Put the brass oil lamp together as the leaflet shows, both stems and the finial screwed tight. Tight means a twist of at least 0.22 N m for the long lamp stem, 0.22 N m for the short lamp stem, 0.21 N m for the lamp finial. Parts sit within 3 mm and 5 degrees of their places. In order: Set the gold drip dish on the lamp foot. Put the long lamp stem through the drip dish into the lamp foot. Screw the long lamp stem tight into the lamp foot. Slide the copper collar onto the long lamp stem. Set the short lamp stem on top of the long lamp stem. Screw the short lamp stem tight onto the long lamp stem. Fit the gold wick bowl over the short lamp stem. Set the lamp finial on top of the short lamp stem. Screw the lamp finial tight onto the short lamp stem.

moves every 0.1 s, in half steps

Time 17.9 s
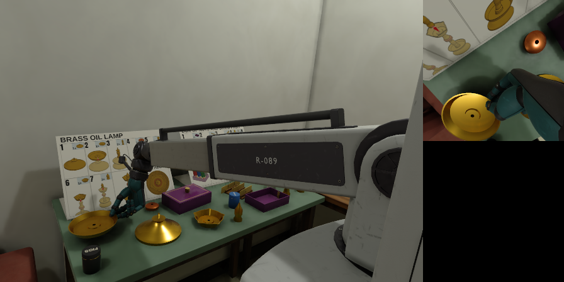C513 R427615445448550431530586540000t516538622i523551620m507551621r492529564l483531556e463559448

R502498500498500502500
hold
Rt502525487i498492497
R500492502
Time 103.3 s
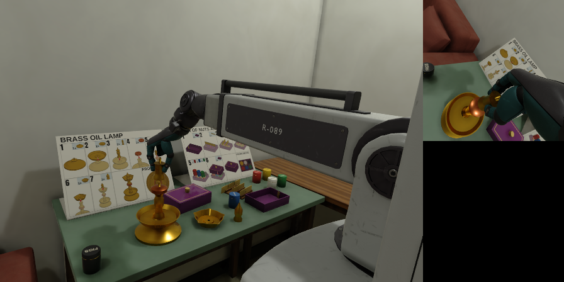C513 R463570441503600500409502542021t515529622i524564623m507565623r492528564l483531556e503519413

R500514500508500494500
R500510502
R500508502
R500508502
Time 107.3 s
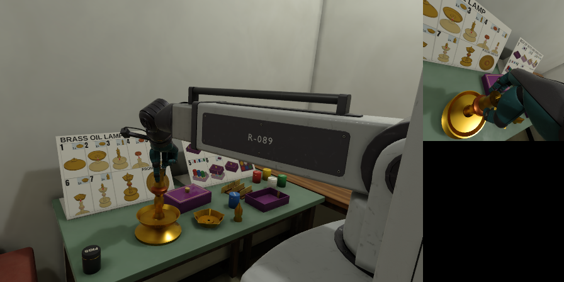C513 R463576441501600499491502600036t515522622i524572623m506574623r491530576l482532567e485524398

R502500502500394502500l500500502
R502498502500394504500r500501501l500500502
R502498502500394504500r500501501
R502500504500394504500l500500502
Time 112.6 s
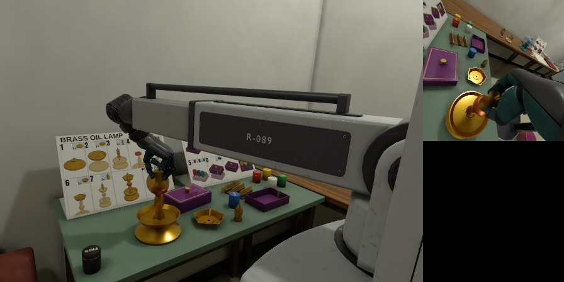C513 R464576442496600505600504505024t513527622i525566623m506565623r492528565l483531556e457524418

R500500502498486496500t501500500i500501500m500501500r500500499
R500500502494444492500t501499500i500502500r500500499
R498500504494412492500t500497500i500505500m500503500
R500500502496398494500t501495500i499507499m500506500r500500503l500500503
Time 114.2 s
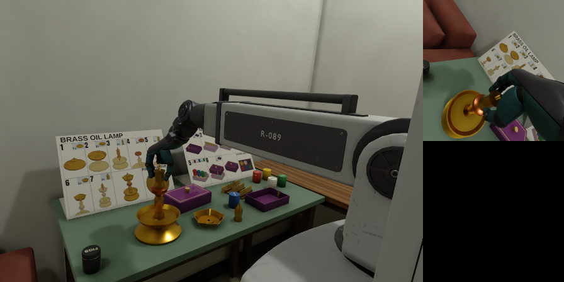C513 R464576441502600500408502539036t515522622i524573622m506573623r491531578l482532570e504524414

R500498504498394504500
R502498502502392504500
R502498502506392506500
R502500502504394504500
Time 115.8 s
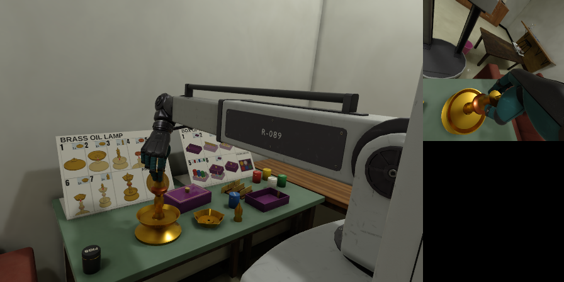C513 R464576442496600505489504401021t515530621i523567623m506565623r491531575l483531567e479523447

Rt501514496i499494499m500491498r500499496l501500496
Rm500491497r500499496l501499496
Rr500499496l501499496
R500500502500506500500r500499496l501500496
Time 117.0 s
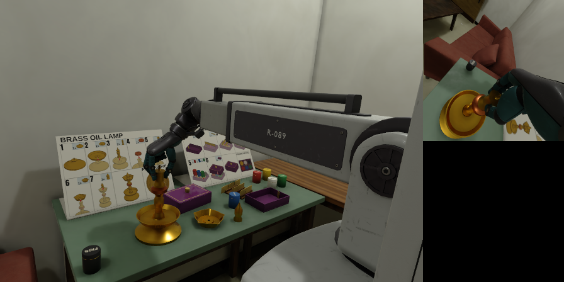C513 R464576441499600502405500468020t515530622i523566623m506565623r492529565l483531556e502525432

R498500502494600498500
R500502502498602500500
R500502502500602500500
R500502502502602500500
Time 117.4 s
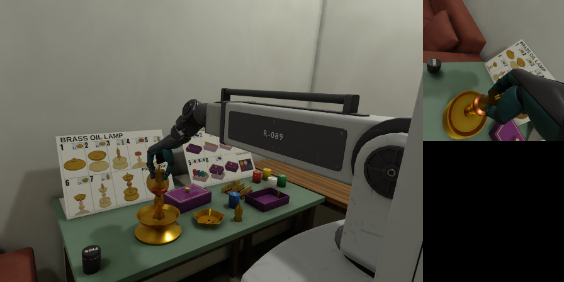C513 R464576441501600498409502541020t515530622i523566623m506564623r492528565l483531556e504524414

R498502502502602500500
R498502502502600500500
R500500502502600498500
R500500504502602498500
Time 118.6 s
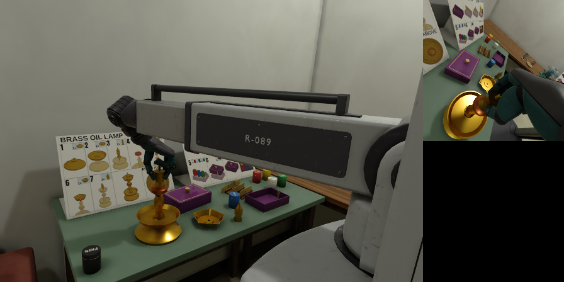C513 R464576441498600501589501545020t514530622i523566623m506564623r492528565l483531556e461524410

R502500502504584504500t501504499i500499499m500498499r500500499
R502500502504562506500t501500500i500501500m500501500r500499500
R502500502500524502500t500499500r499500500
R500500504496484496500i500501501m500501500r500500499
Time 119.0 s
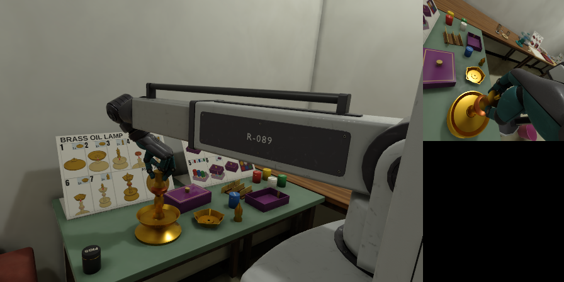C513 R464576442496600505600504503024t513528622i523567623m506566623r492528565l483531556e457524418

R500500504494442492500t501499500i500502500m500501500r500500499
R500500504492412490500t501497500i500503500m500503500
R500500502496398492500t501494500i500506500m500507500r500500503l500499503
R500500500500394498500t501494500i500505500m500506500l499500508
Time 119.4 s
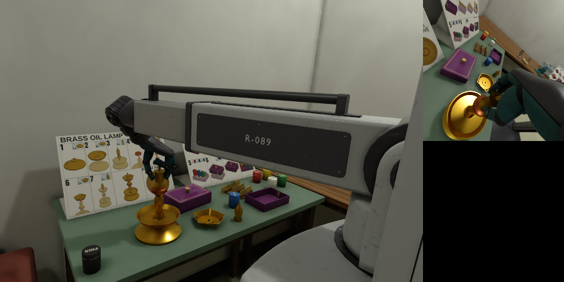C513 R463576442500600499583500555030t514525622i523570623m506570623r492528566l483530557e462525408

R502498500500392500500t501497500r499502507l499500507
R504498500500392500500m501501500r500502506l499502510
R502500500502394502500r500501505
R502502500500394502500r500501503
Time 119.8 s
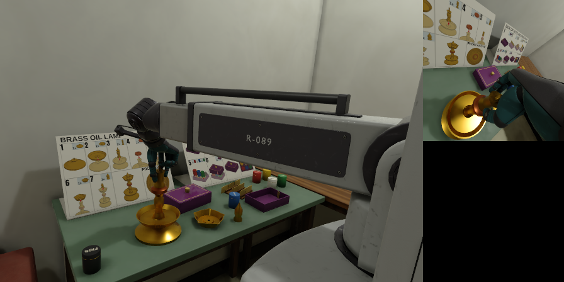C513 R463576442501600499520501598037t515521622i523573623m506573623r492530574l482531567e480525398

R502500502500394502500r499501503
R502500502500394502500l500501502
R502500502500394502500r500501502
R502500502500394502500l501501502
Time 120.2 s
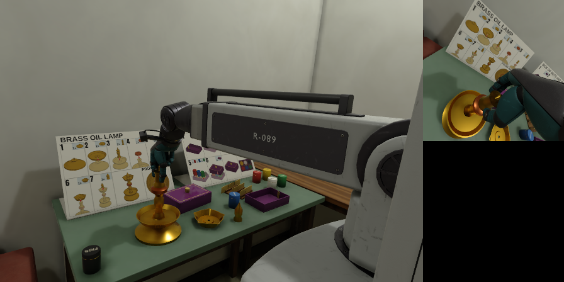C513 R463577441502600498445502584037t515522622i523573623m507573623r491531577l481532569e497525402

R502500504500392504500l501500501
R502498504498392504500
R502498502498394502500
R500500502500394502500
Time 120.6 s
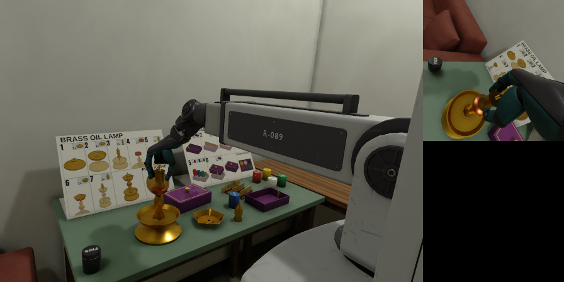C513 R464576441502600500402502521037t515522622i523573623m507573623r492531578l482532570e504524419

R500500502504392504500
R502500502506392506500
R502500502504392502500
R500500502500392498500
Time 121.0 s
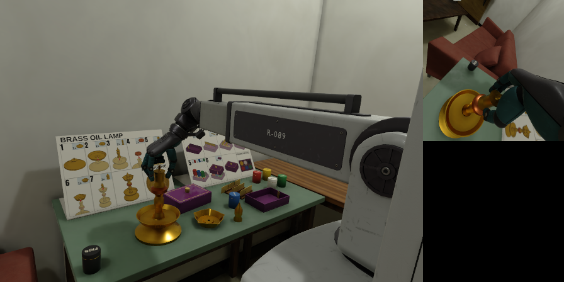C513 R464576441497600505416500446037t515522622i523573623m507573623r492531578l482532570e499525436

R500498504498394494500
R500498504498398494500t500502500i500498500m500498500
R500498502502414496500t500505500i500494500m500494500
R500498500504434500500t500509500i500491500m500491500
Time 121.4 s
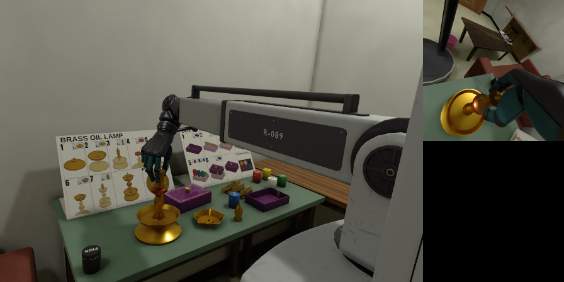C513 R464576442497600504472503404033t515523622i523571623m507571623r492531578l482532570e483524447

R502498500504462500500t500511500i500490500m500490500
Rt500509500i500494500m500494500
Rt500502499i500497499m500498499
Rt501508497i499494499m499496498r500499497l501500498
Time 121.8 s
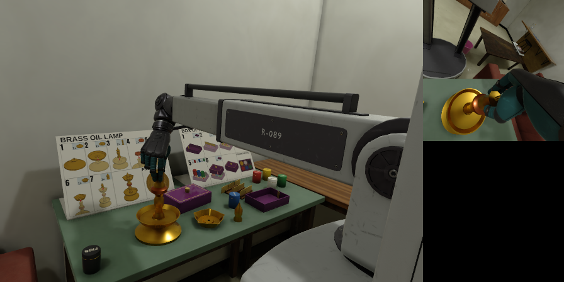C513 R464576441496600505489505401023t515528623i524566623m507566624r492531578l482532570e479523447

Rt501513494i499491498m499493496r500499496l501499496
Rt501514495r500499496l502499496
Rr500499496l502499496
Rr500499496l502500496
Ri498492498r500499496l501499496
Rr500499496l501499496
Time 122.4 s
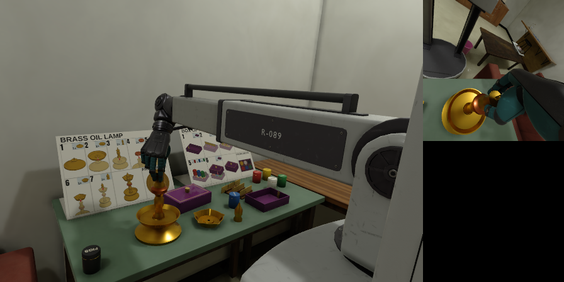C513 R464576441496600505488505401021t515529622i524565623m506565623r492530572l484531563e479524447

R502498502498504500500r500499496l500499496
R500498502494530498500r500499496
R500500504492558496500r500499496
R500500502494580500500r500500496l500501499
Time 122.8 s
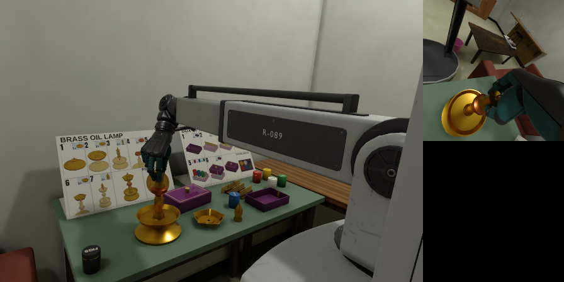C513 R464576442499600502468502405021t514529621i524565623m506565623r492528568l483530559e483524447

R500500500500594506500
R502500500500600508500
R500500502498602506500i499491498r500500497l500501499
R500500502494602500500
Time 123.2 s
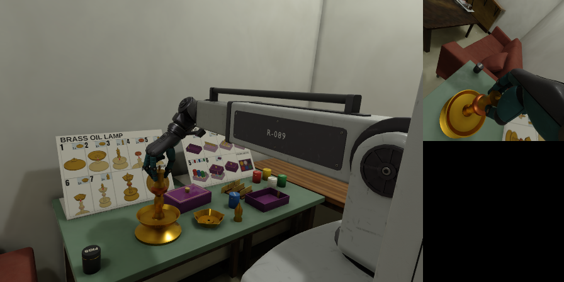C513 R464576441498600503413500450021t514529621i524565623m506565622r492529565l483531557e499525436

R498500502492602496500
R498500502494602498500
R500500502498602500500
R500500502502600500500t504514496m500495499
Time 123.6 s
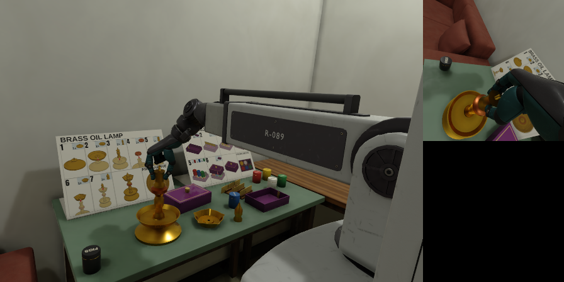C513 R464576441501600498403502523020t514529621i524564623m506564622r492528564l483531556e504525419

R500500502502600500500
R500500502502602500500
R500500502502602500500
R500500502502602500500
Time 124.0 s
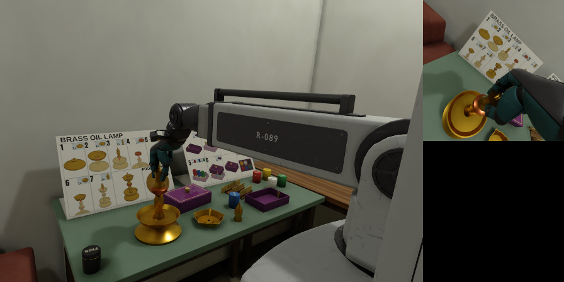C513 R464577441500600498445502583020t514529622i524564623m506564623r492528564l483531556e498525403

R500500502502602500500
R500500502502602498500
R500500504502602498500
R500500504500602496500
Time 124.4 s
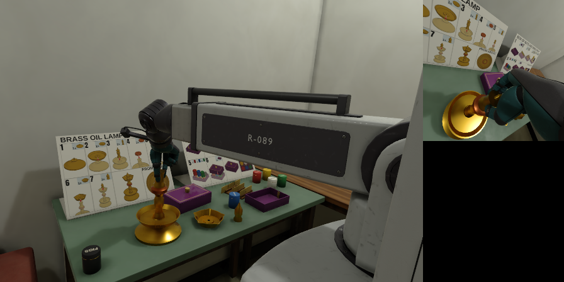C513 R464577442499600499516501599020t514529622i524564623m506564623r492528564l483531556e482525398

R500500504500604496500
R500500504500602498500
R500500504500602498500
R500500502500604500500
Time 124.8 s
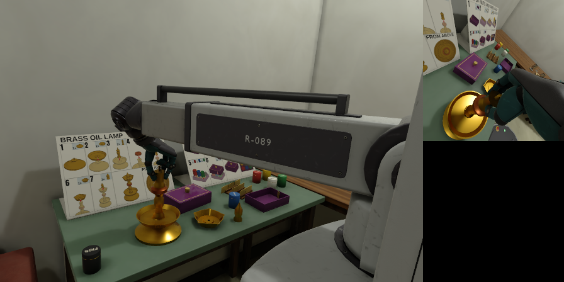C513 R464577442498600500579501561020t514529622i524564623m506564623r492528564l483531556e464525406

R500500502502600502500t504511497i498494499m500496499
R502498502502582504500t501504499i499498499m500499499
R502498502502560506500t500499500i501500500m500500499r499500500
R500500502500524502500i501500500m500501500r499500500
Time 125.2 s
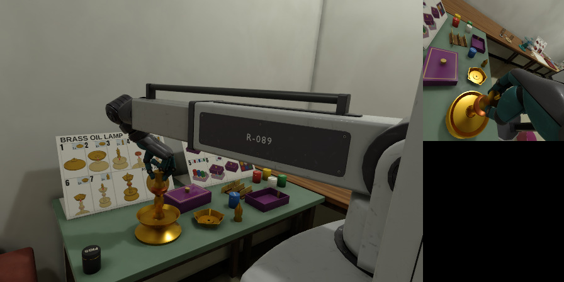C513 R464576442496600505600504505022t513528622i524565623m506565623r492528564l483531556e457524418

R500500502498486496500t500499500i500501500r501500500
R500500504494444492500t500499500i499501500m500501500r501500500
R500500504492412490500t500497500i499503500m500503500
R500500502496396494500t501494500i500506500m500507500r499500503l500499504
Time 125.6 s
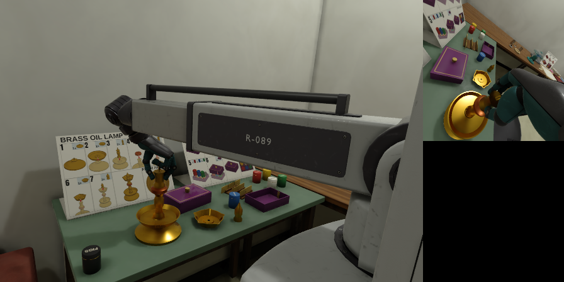C513 R464577442499600500592501538026t513526622i524567623m505567623r493528564l483531556e459525412

R502500500500394498500i500506500r499501506l500499507
R504500500502394500500t501497500m501504500l500500506
R502500500500394500500t501500500m501501500r499502508l500501508
R502500500500392500500r499502506l500501506
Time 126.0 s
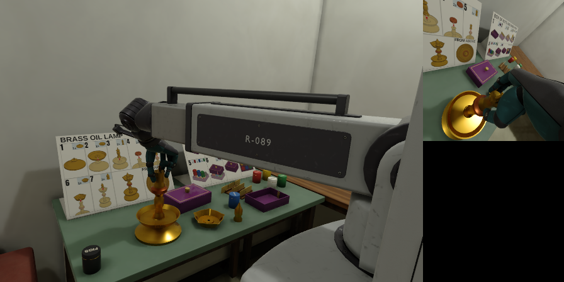C513 R464577442501600499539501592036t514522622i524572623m506573623r492530572l483531563e475525400

R502500502500394502500r499502506
R502500502500394502500r500501503l500501502
R502500500500394502500l500501502
R502500500500394502500l500501502
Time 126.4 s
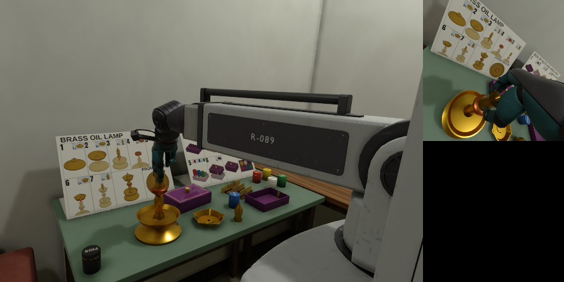C513 R463577441502600498462502593036t515522622i524573623m506573623r491531578l482532568e494525400

R502500502500394504500l500501503
R502500504500394504500l500500502
R502500504498392502500
R502500504498392502500
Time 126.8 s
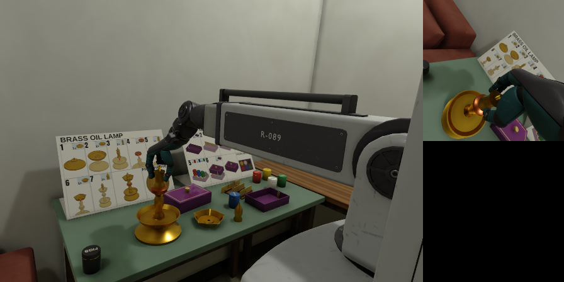C513 R464577441502600500408502539036t515522622i524573623m506573623r491532578l482532570e504525414

R500498504498394504500
R500498502502394504500
R502500500506392506500
R502500502504392502500
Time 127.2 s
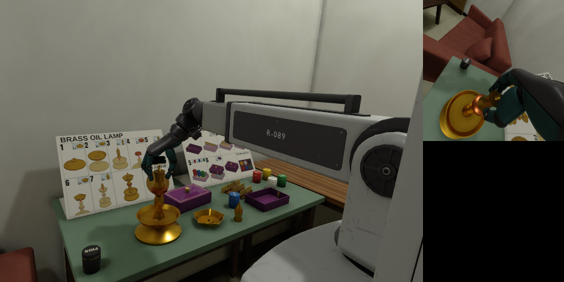C513 R464577441498600503407500463036t515522622i524573623m506573623r491532578l482532570e501525432

R502500502502394498500
R500500504498394494500
R500498504498396494500t500502500i500499500m500498500
R500498502502414496500t500505500i500495500m500495500
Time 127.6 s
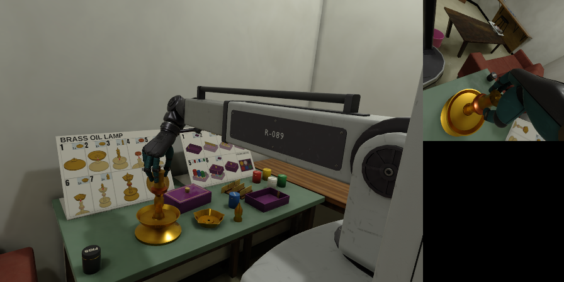C513 R464577442498600503459502409035t515523622i524572623m506573623r491532578l482532570e486524446

R500498500504436500500t500508500i500492500m500492500
R502498500504464500500t500510500i500490500m500490500
R502500502500486500500t500501500i499499500m500499500
R502500502t501505498i499498499m500498499r500499497l500500499
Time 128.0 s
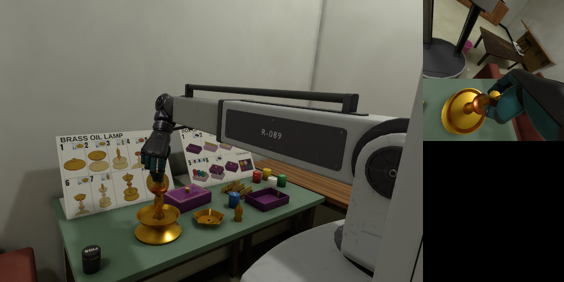C513 R464576441496600505488504401023t515528623i524567623m506566624r491532578l482532570e480524447

Rt501511495i498495498m500496497r500499496l501499496
R500500502t502513495i499493498m500494497r500499496
Rt501514496i499492499m499493498r500499496l502500496
Rr500499496l502500496
